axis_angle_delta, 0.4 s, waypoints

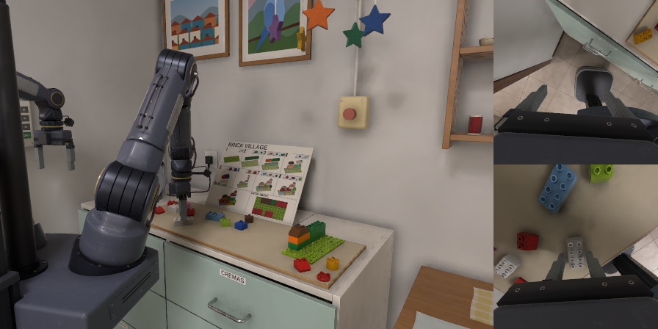R 442 -160 44, 0 0 -100, -88 -47 0, 40. L 358 260 212, 0 0 -100, 0 -100 0, 110. Base. Camera -544 -595 400, 96 21 -17, 21 -98 0

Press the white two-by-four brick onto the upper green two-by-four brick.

right position: 0.0 0.0 -1.6; rotation: -0.48 -0.67 0.57 0.4
left position: 0.0 0.0 0.0
